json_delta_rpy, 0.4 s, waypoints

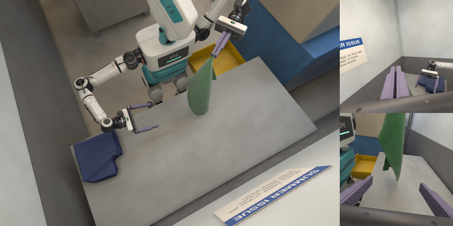R 400 -265 1122, 8 92 -37, 100 -9 0, 128. L 392 76 1472, 53 -84 -13, -84 -54 0, 3. Base. Camera 770 -307 2154, -31 13 -94, 44 90 -2

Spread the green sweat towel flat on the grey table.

{"left": {"position": {"x": -0.1, "y": 0.0, "z": 0.2}, "rotation": {"roll": -0.1, "pitch": 0.1, "yaw": 0.0}, "grip": 0.00}}
